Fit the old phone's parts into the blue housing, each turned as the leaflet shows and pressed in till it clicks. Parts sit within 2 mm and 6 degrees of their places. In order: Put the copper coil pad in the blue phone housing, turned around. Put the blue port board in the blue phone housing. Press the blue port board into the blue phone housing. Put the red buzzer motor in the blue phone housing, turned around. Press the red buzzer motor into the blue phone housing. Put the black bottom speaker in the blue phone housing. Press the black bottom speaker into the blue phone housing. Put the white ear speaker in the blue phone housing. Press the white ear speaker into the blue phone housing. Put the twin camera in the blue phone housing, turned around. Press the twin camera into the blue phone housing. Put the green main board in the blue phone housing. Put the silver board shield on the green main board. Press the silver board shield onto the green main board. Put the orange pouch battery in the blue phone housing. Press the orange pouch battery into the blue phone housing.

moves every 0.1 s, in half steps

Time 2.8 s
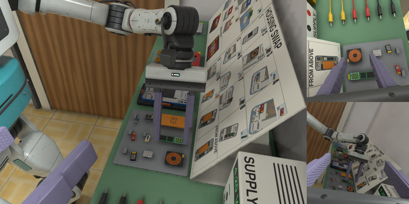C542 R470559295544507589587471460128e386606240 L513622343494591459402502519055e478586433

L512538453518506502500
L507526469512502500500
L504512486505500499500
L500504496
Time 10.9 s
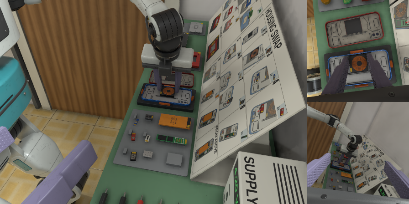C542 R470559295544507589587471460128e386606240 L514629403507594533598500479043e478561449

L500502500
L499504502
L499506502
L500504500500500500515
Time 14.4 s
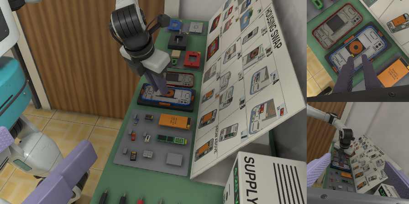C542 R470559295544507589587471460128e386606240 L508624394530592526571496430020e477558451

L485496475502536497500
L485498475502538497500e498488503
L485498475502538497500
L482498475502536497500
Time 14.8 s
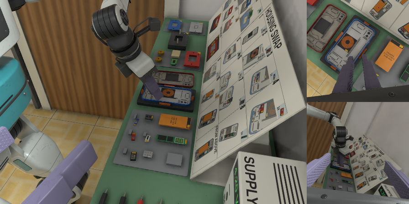C542 R470559295544507589587471460128e386606240 L505623389538591519552496414020e477557451

L483500473502536497500
L483500473502538497500
L483500473501538498500
L482500475501536498500
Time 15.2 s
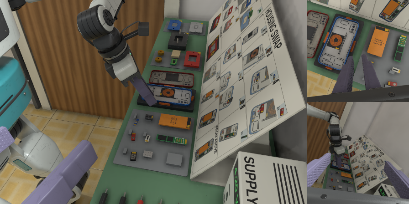C542 R470559295544507589587471460128e386606240 L501623383545589507522497403020e477557452

L482502475502536497500
L482502475502538497500
L482502475502538497500
L481504474502536497500
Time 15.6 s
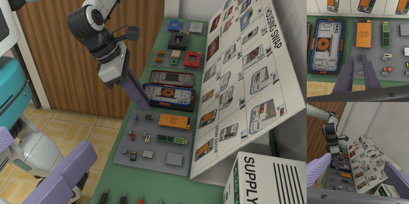C542 R470559295544507589587471460128e386606240 L497623378547588497497498400020e476557454

L481506474502536497500e497494505
L484506476500534496500
L486508480499530497500
L489516487500518500500
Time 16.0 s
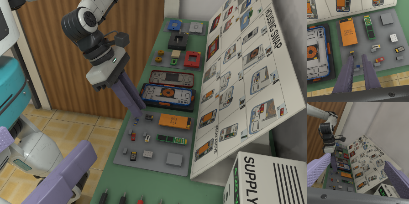C542 R470559295544507589587471460128e386606240 L493625372547587484469500405020e475557456

L494520494500508500500
L499514497500504500500
hold
L500500500
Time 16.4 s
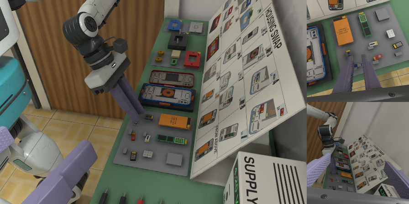C542 R470559295544507589587471460128e386606240 L493627371547587482465500406020e475558456

hold
L500502500
L500508500
L500516500
L500518500
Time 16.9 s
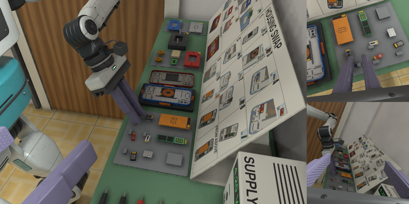C542 R470559295544507589587471460128e386606240 L493630371547587483465500406020e475560456

L500518500
L501512498
L500506500
L500502500
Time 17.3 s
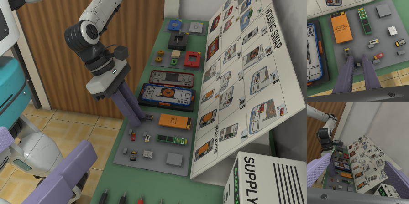C542 R470559295544507589587471460128e386606240 L493632371547587482465500406020e475561456

hold
L500500500500500500488
hold
hold
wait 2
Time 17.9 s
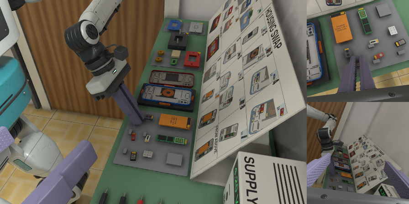C542 R470559295544507589587471460128e386606240 L493632371547587482465500406008e475561456

hold
hold
L500500500500500500497
L500500500500500500506
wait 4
L501482503
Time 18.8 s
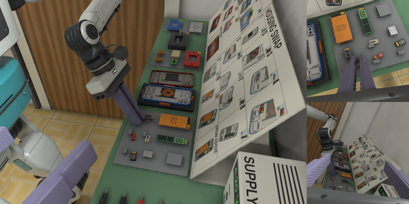C542 R470559295544507589587471460128e386606240 L493632371547587482465500406008e475561456

L502464508500498500500
L508460540500494500500
L518466579500490500500e450476575
L523478601500488500500e431484589
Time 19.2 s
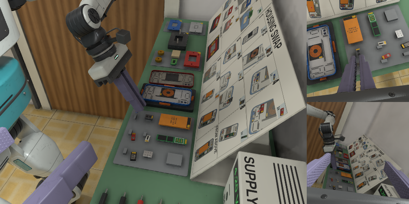C542 R470559295544507589587471460128e386606240 L495624380548587484469500405008e469557465

L523490605500486500500e422498586
L521502597500488500500e421504576
L519512584502490501500
L513520552503492499500
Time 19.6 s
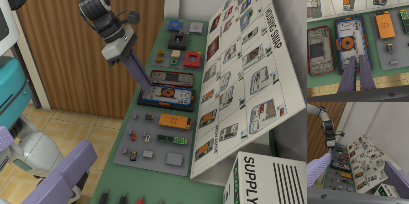C542 R470559295544507589587471460128e386606240 L499624401548587488477499403008e453557482

L507524523
L501516505
L499506502
hold
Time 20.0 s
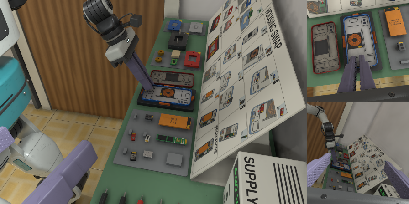C542 R470559295544507589587471460128e386606240 L500627404549587490479500402008e451559483

hold
L500504500
L500506500
L500506500
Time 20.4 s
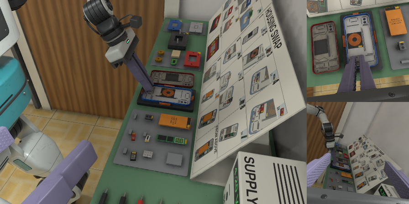C542 R470559295544507589587471460128e386606240 L500628404549587490479500402008e451559483

L500506500500500500515
L500504500500500500503
L500500500
L500494500
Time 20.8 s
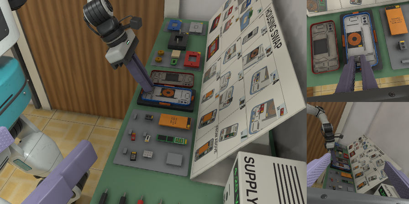C542 R470559295544507589587471460128e386606240 L500629404549587490479500402013e451559483

L500488500
L498492492
L497498486
L497504489
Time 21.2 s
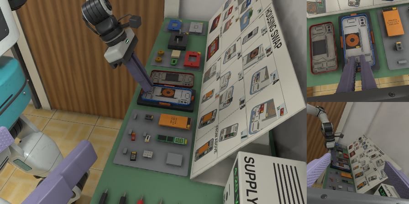C542 R470559295544507589587471460128e386606240 L499627402549587490479501402011e452559482

L499508497
L500512500
L500512500
hold
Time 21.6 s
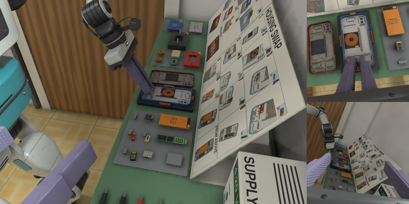C542 R470559295544507589587471460128e386606240 L499629402549586490479501402011e453559482

L500508500
L500508500499500502500
hold
L500504500
L499490497499502502500
L497474493502506501509
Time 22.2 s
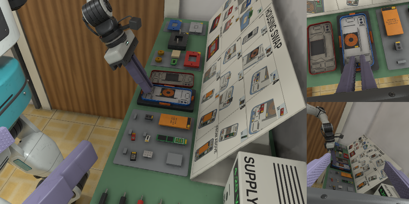C542 R470559295544507589587471460128e386606240 L499628402549587489479500402011e453559482

L495468481502518501500
L494474464503530502500
L494484459504534505500
L492490455506536506500e520484486
